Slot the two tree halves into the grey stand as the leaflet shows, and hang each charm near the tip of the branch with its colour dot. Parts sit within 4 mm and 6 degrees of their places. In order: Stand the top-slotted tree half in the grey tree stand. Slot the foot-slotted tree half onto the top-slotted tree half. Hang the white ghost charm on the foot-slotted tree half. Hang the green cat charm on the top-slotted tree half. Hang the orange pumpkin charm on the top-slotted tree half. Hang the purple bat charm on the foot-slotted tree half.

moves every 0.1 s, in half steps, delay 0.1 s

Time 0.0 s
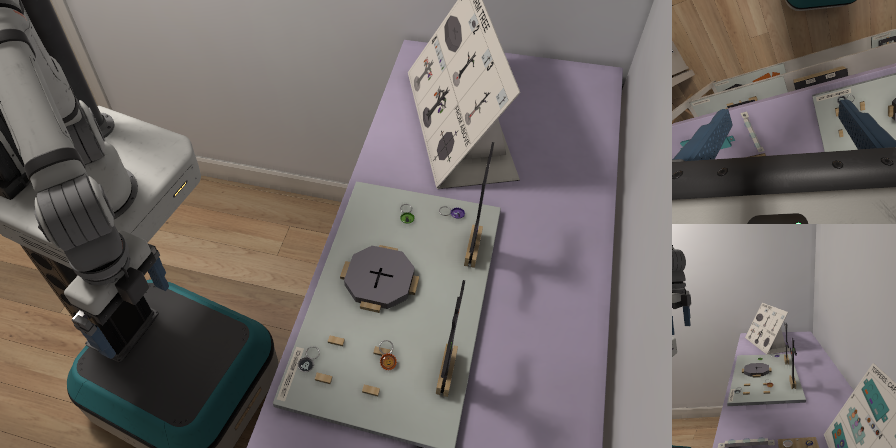C551 R417699366500600500546499589110e377603442

hold
B504500500
B513500500
B524500500
B530500500
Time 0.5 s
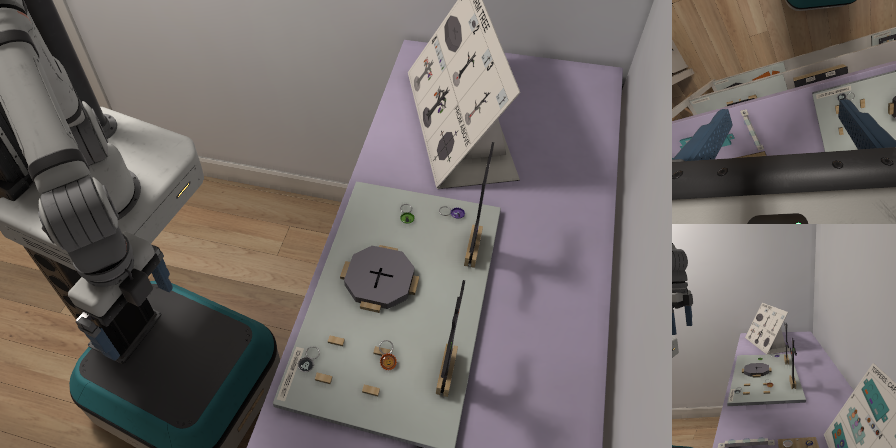C551 R420699364501600500546499589110e379603441

B529500500
B522500500
B511500500
hold
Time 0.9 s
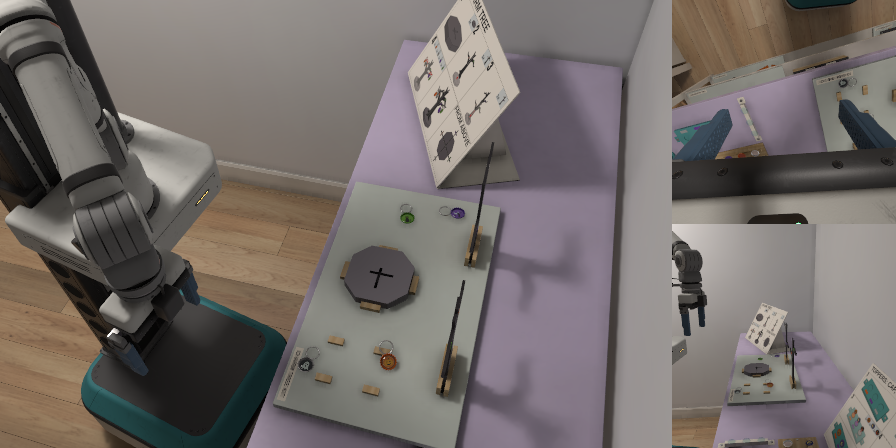C551 R430699359500600500546499589110e389603435

hold
hold
hold
hold
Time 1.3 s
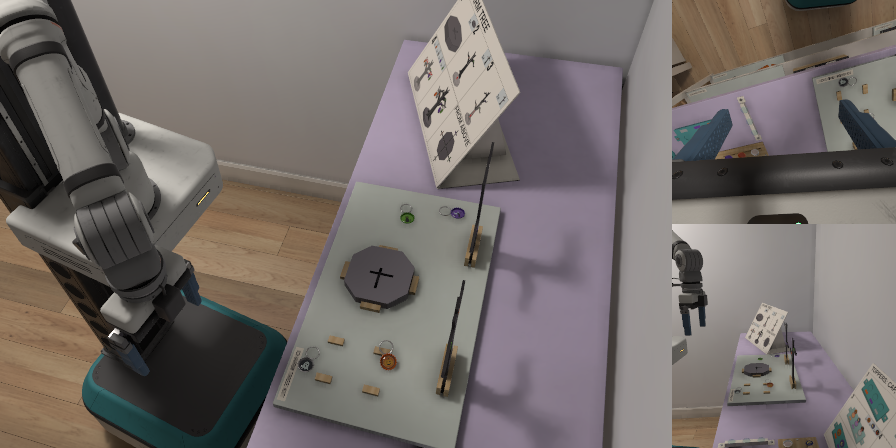C551 R430699359500600500546499589110e390603435

hold
R500504500
R500514500e500514500
R500528500e500532500
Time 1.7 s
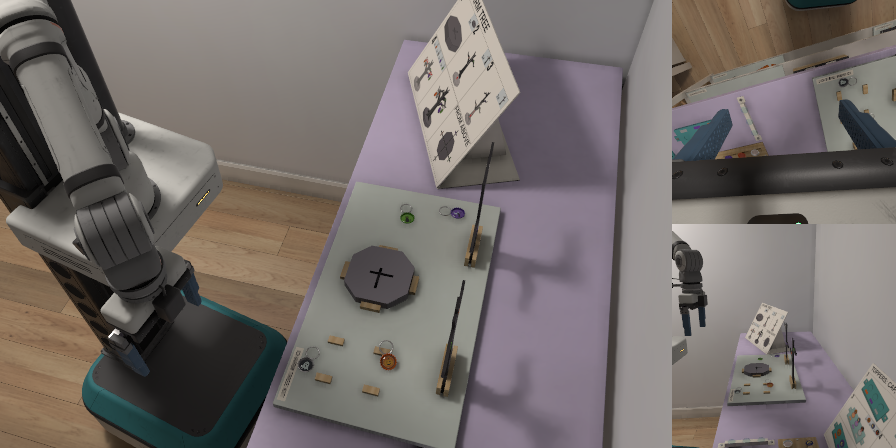C551 R430700359500600500546499589110e390603435

R500542500e500544500
R500552500e501546498
R500554500e501546496
R500548500e501544498
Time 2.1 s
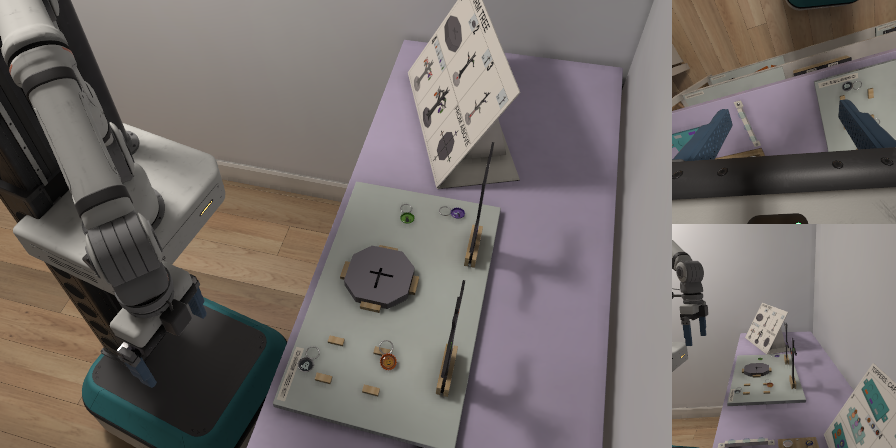C551 R430710359501600500546499589110e390611435

R500544500e500542500
R500542500e500542500
R500540500e500542500
R499540502e499542502
